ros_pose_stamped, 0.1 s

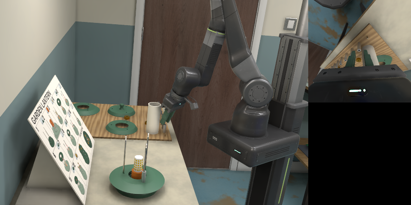R 322 -224 884, 12 -34 -93, 95 32 0, 25. Base. Camera 1223 917 1478, -56 -76 -34, -82 56 9
pose: {position: {x: 0.3222, y: -0.2239, z: 0.8841}, orientation: {x: 0.571, y: 0.800, z: -0.106, w: 0.149}}
gripper: {position: 0.0249}
base: {forward: 0.0000, left: 0.0000, turn_left: 0.000}

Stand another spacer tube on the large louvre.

pose: {position: {x: 0.3216, y: -0.2239, z: 0.8653}, orientation: {x: 0.571, y: 0.800, z: -0.106, w: 0.148}}
gripper: {position: 0.0255}
base: {forward: -0.0001, left: 0.0002, turn_left: 0.000}
